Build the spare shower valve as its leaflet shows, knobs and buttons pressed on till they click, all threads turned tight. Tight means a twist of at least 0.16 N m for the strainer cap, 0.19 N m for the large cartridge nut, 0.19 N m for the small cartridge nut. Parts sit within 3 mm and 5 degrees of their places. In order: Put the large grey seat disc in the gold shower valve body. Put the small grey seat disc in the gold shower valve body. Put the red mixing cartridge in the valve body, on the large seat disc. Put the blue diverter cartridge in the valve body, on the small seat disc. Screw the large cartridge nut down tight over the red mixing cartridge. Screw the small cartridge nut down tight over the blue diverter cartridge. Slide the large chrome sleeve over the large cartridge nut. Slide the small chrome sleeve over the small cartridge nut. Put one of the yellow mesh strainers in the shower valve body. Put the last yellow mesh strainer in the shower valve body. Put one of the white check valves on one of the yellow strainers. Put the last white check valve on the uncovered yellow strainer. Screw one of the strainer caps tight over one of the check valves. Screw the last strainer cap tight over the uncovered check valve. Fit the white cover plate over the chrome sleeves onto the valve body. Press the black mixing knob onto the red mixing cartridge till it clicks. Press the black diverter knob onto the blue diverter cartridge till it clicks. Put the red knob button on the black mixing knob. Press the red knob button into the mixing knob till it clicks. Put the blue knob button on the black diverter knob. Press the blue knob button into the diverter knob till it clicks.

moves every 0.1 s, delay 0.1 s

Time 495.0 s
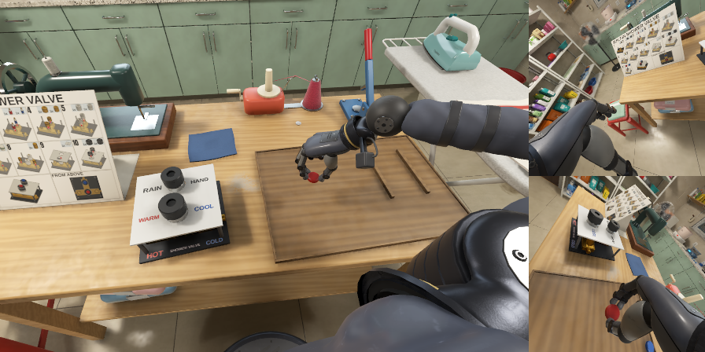C550 R529621350500600500407500536022t515526624i524564625m506563625r490543556l478541551e620558305 L370574227500600500565500424096t515512623i521394624m504394625r487393622l472396602e394583154 E470550

R449493487500495501500
R450492487500499501500e468496539
R450492487500506500500e462494540
R449492487500511500500e455495539
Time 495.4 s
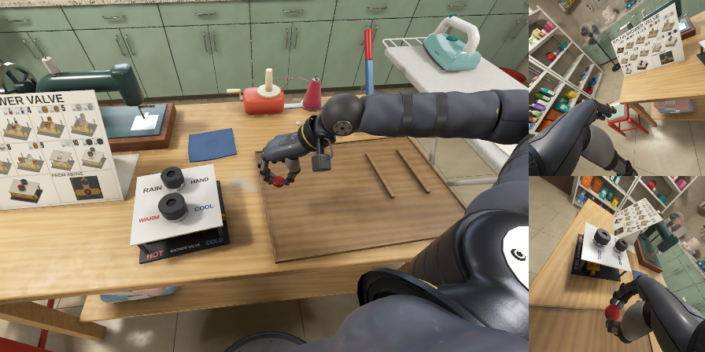C550 R509619345500600500404500529022t515526624i524564625m506563625r490543556l478541551e607557322 L370574227500600500565500424096t515512623i521394624m504394625r487393622l472396602e394583154 E470550

R449492487500515501500e449497537
R450492487500518501500e443497534
R450492486500519500500
R449492487500519500500
